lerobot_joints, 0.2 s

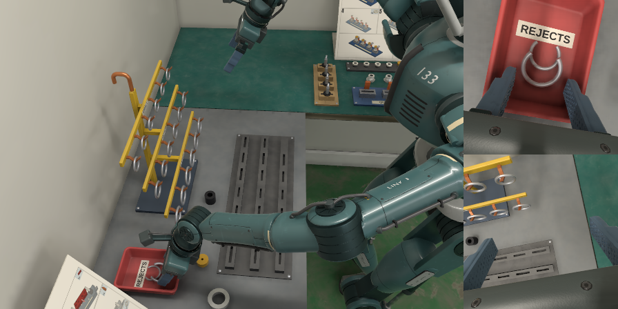R joints 120 52 -111 111 -98 72 -116, 524 -234 296, 50 -3 -87, -7 -100 0, 110. L joints 85 30 -116 57 -91 40 -150, 669 262 36, 43 -4 -90, -7 -100 0, 58. Torso joints 413. Base. Camera 459 794 969, 5 -70 -72, -100 -4 -4
{"right_j1.pos": 120.5, "right_j2.pos": 51.9, "right_j3.pos": -111.3, "right_j4.pos": 110.6, "right_j5.pos": -98.3, "right_j6.pos": 71.9, "right_j7.pos": -116.2, "right_grip.pos": 100, "left_j1.pos": 84.5, "left_j2.pos": 29.7, "left_j3.pos": -116.1, "left_j4.pos": 56.8, "left_j5.pos": -91.3, "left_j6.pos": 39.9, "left_j7.pos": -150.1, "left_grip.pos": 53, "t1.pos": 413.3, "forward.pos": 0.0, "left.pos": 0.0, "turn_left.pos": 0.0}

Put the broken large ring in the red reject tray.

{"right_j1.pos": 120.5, "right_j2.pos": 51.9, "right_j3.pos": -111.3, "right_j4.pos": 110.6, "right_j5.pos": -98.3, "right_j6.pos": 71.9, "right_j7.pos": -116.2, "right_grip.pos": 100, "left_j1.pos": 84.7, "left_j2.pos": 29.8, "left_j3.pos": -116.1, "left_j4.pos": 57.0, "left_j5.pos": -91.3, "left_j6.pos": 40.0, "left_j7.pos": -150.0, "left_grip.pos": 60, "t1.pos": 413.3, "forward.pos": -0.1, "left.pos": 0.1, "turn_left.pos": 0.0}
